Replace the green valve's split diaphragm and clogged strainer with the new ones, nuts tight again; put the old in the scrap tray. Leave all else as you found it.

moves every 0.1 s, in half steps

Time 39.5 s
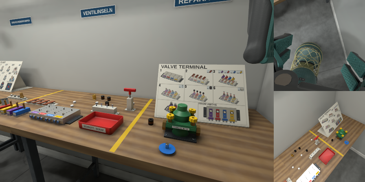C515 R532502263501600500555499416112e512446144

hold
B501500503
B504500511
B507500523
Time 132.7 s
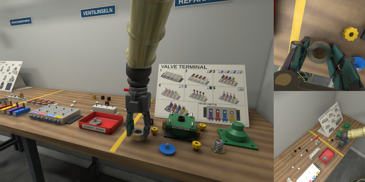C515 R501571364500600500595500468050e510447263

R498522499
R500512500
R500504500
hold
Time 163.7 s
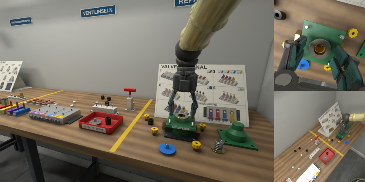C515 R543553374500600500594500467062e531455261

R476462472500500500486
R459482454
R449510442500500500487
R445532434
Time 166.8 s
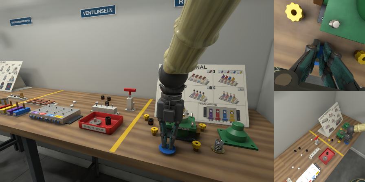C515 R527571354500600500595500467011e526448253

R509424514500500500497e498488476
R520406527500500500497e501492478
R535404546500500500497e504500498
R548412563500500500497e506512519
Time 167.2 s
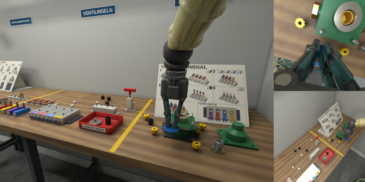C515 R531553359500600501594500467011e526446249

R555438576498500499497e510528543
R558468579498500499497
R550500567500500500497
R535524546501500498497
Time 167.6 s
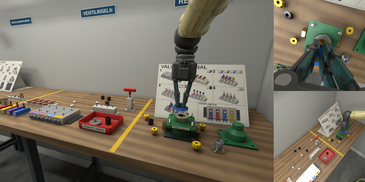C515 R542544375499600500595500467011e529453260

R518534523501500498504
R504530508
R500518500
hold
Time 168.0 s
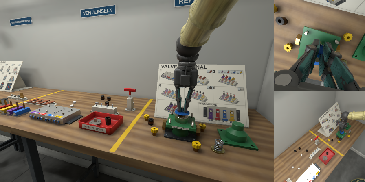C515 R545550378500600500595500467011e530457264

hold
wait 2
R497502500
R497506500
R498510499
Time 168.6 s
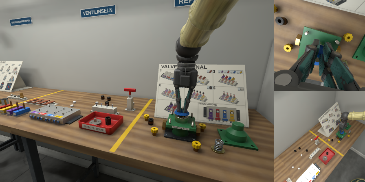C515 R545551378500600500595500468011e530457264

R498510499
R500508500
R500508500
R500508500
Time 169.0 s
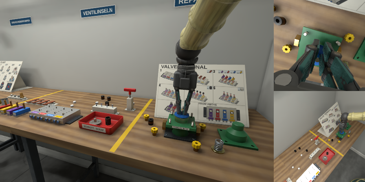C515 R545553378500600500595500468011e530457264

hold
hold
R500500500
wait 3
R500500500500500500519
hold
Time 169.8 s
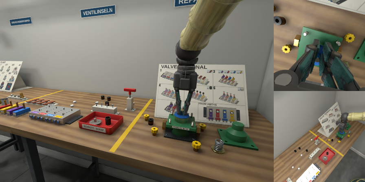C515 R545553378500600500595500467015e530457265

hold
hold
R497494500
R497478500
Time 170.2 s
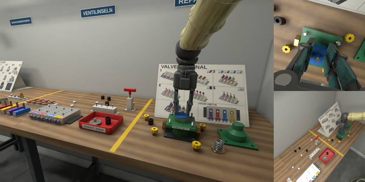C515 R545553378500600500595500467030e530457264

R502462497500500500503
R512452484
R526460469500500500509
R544484448
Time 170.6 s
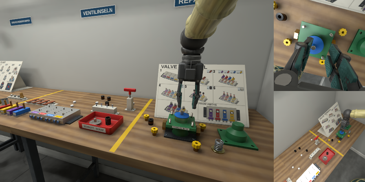C515 R549544373500600500595500468039e530454260

R557512430500500500506
R566538422e547498440
R562554427500500500505e550506447
R552566437e542510461
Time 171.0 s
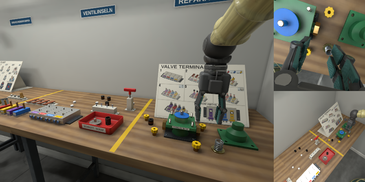C515 R562553357500600501595500467051e539453247

R541564448e532512474
R528548466e524510485
R516532479
R507516490
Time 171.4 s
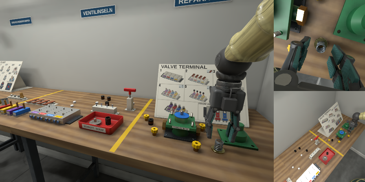C515 R568563350500600500595500467051e545455243

hold
hold
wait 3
R497498500
hold
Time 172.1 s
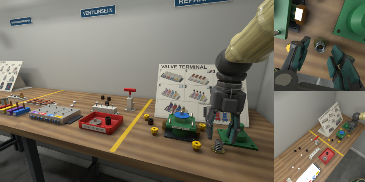C515 R568563350500600500595500467051e545455243

hold
hold
R503514500
R506528499
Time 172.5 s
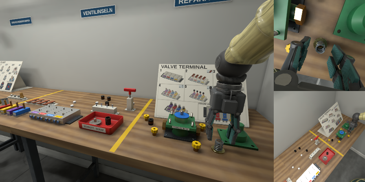C515 R568565350500600500595500467051e545456243

R504540498
R500544500
R498538499
R498526499
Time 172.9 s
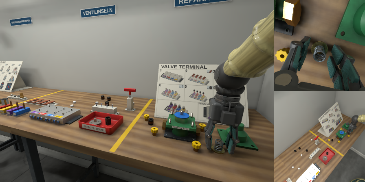C515 R569573350500600500595500467051e547458246

R498516499
R500510500
hold
hold
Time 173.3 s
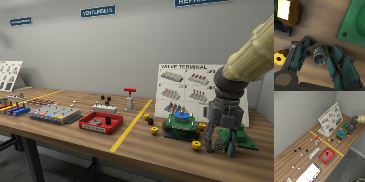C515 R569575350500600500595500467051e547459247

R500498500500500500481
hold
hold
hold
R497500500
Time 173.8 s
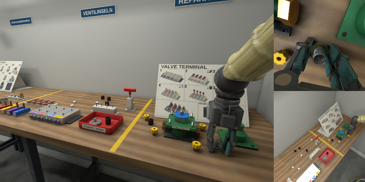C515 R569575350500600500595500467037e547459247

R497500500500500500492
hold
R500500500
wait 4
R500502500
hold
hold
R500484500
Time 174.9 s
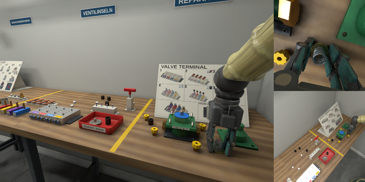C515 R569575350500600500595500467037e547459247

R498464503
R487440510e488486489
R476424522e480482493
R466412532e470478503
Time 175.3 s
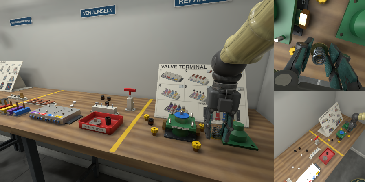C515 R565561353500600500595500467037e544456245

R459408542e463478512
R446418552e460484527
R437434560e457490538
R435456564e458496546
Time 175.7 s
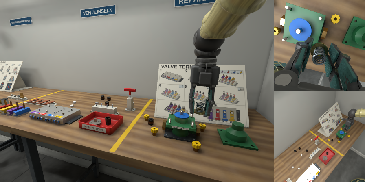C515 R553545365500600500595500467037e535452250

R440474560e464502548
R452496547e474508541
R467514530e486510529
R484522515
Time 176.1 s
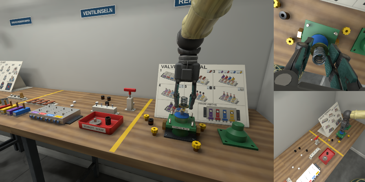C515 R544545374500600500595500467037e529453259

R494522505
R499514502
hold
hold
hold
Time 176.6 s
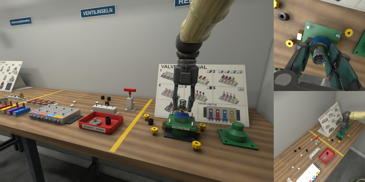C515 R544548375500600500595500468037e529454260

hold
R498500499
R500504497
R498508496
R500510497
R498508499
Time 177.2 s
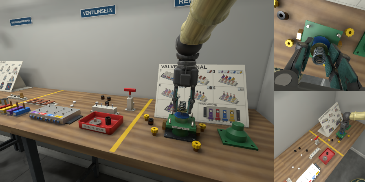C515 R544549374500600500595500468037e529454260

R500508500
R500510500
R500510500
R500510500
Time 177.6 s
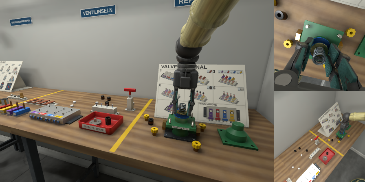C515 R544552374500600500595500468037e530455261

R498510499
R498510499
R500508500
R500506500
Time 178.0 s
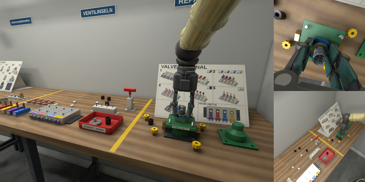C515 R544554374500600500595500468037e530455261

hold
hold
R500500500
hold
hold
hold
R500500500500500500515
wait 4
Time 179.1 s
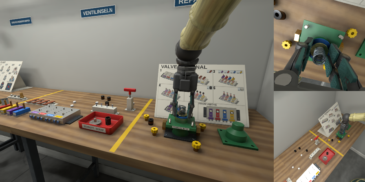C515 R544554374500600500595500467043e530455261

hold
hold
hold
R497498500
R497482500
